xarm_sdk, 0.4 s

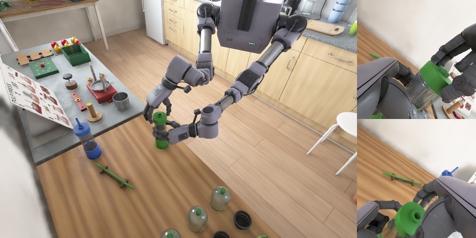R 678 -181 183, 1 0 -100, 83 -56 1, 66, tips 15 6 124, 24 87 125, 5 87 125, -11 40 65, -27 38 59. L 676 -186 120, -18 -97 -18, -98 18 0, 40, tips 15 -19 124, 23 -74 125, 5 -76 125, -12 -42 56, -28 -39 51. Base. Camera 1183 151 762, -64 -31 -70, -43 90 0
right.set_servo_cartesian([678.2, -181.2, 183.3, 179.5, -0.4, 55.8])
right.set_gripper_position(584)
right.move_thumb(14.8, 6.0, 124.3)
right.move_index(24.1, 86.8, 125.2)
right.move_middle(5.0, 87.1, 125.1)
right.move_ring(-11.3, 40.1, 65.5)
right.move_little(-27.1, 38.0, 58.9)
left.set_servo_cartesian([676.4, -185.9, 120.3, -179.8, -79.6, -100.8])
left.set_gripper_position(357)
left.move_thumb(15.0, -19.2, 124.2)
left.move_index(22.9, -73.7, 125.4)
left.move_middle(5.0, -75.5, 125.3)
left.move_ring(-11.7, -41.8, 55.8)
left.move_little(-27.6, -39.3, 51.1)
base.move(0.0, 0.0, 0.0)

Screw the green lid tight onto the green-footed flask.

right.set_servo_cartesian([678.8, -181.4, 183.9, 179.4, -0.3, 108.2])
right.move_thumb(14.7, 6.3, 124.3)
right.move_index(23.6, 86.7, 125.2)
right.move_middle(5.0, 86.5, 125.1)
right.move_ring(-11.4, 40.2, 65.5)
right.move_little(-27.3, 37.8, 58.4)
left.set_servo_cartesian([676.5, -186.0, 120.3, -180.1, -79.6, -100.4])
left.set_gripper_position(224)
left.move_thumb(16.2, -32.7, 122.0)
left.move_index(22.0, -67.2, 124.4)
left.move_middle(5.0, -67.7, 123.3)
left.move_ring(-11.5, -41.5, 56.6)
left.move_little(-27.2, -38.9, 51.9)
base.move(0.1, 0.1, 0.0)
